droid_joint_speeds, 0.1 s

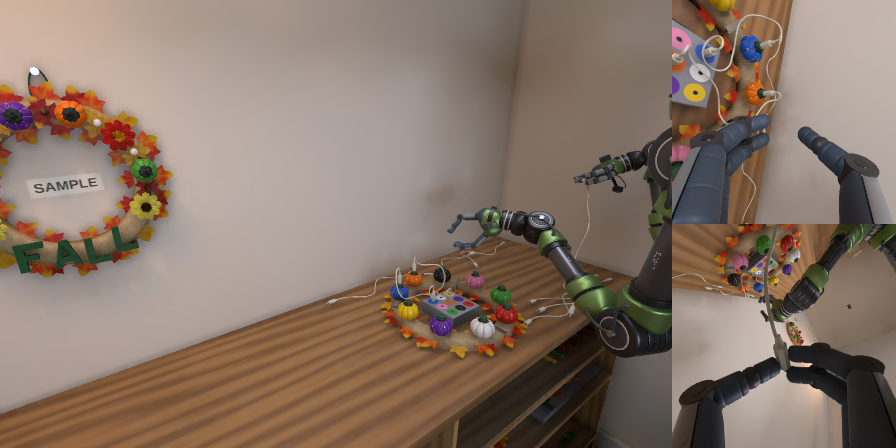R joints 34 12 142 61 -104 -108, 442 -197 385, 21 95 -25, -89 29 36, 5, tips 0 -12 129, 12 11 130, -12 9 130. L joints -23 1 117 -74 -50 -133, 613 187 224, 70 47 -54, 57 9 82, 30, tips 0 24 145, 12 -23 146, -12 -23 147. Torso joints 612. Base. Camera -93 1071 630, 81 -49 -31, -53 -85 -3

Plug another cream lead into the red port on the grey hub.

[-0.32, 0.60, -0.32, -0.25, -0.05, 0.35, 1.00, 0.000, 0.000, 0.000, 0.000, 0.000, 0.000, 0.000, 0.000, 0.000, -0.12, -0.02, -0.38, -1.02, 0.32, 0.58, 0.76, 0.000, 0.000, 0.000, 0.000, 0.000, 0.000, 0.000, 0.000, 0.000, 0.000, 0.000, 0.000, 0.00]
